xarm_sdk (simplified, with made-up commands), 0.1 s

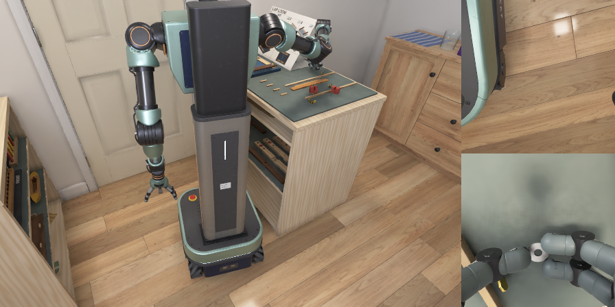R 432 -687 832, 1 0 -100, 100 0 1, 7, tips 0 -14 130, 12 10 131, -12 10 131. L 80 286 369, 0 6 -100, 3 100 6, 126, tips 0 75 145, 12 -74 147, -12 -74 147. Base. Camera -996 200 1480, 75 -20 -62, -26 -97 0
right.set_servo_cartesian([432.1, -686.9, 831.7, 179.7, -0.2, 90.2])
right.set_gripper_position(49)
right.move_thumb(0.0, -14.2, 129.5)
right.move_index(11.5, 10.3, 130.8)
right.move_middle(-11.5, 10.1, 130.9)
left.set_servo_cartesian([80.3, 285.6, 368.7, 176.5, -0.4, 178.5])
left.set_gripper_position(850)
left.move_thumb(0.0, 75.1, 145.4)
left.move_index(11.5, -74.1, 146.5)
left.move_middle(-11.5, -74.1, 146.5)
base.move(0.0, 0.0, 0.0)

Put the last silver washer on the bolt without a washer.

right.set_servo_cartesian([432.2, -687.0, 847.6, 179.7, -0.2, 90.2])
right.set_gripper_position(0)
right.move_thumb(0.0, -11.2, 128.1)
right.move_index(11.5, 7.3, 129.4)
right.move_middle(-11.5, 7.1, 129.5)
left.set_servo_cartesian([80.3, 285.4, 368.7, 176.5, -0.3, 178.5])
base.move(-0.1, 0.2, 0.0)
